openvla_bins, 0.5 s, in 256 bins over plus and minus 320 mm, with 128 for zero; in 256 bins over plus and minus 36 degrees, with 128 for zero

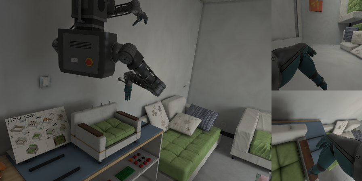R -84 75 1594, -4 100 -8, -4 8 100, 78, tips 15 0 125, 21 93 126, 4 93 125, -12 94 122. L 34 -567 1501, -30 30 91, -87 30 -39, 96, tips 15 12 123, 21 -106 124, 4 -106 125, -13 -107 122. Base. Camera 864, 9 -96 -25

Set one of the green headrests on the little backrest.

128 128 128 128 128 128 206 128 128 128 128 128 128 128 128 128 128 128 128 128 128 128 128 128 128 255 128 128 128 128 128 128 128 128 128 128 128 128 102 137 183
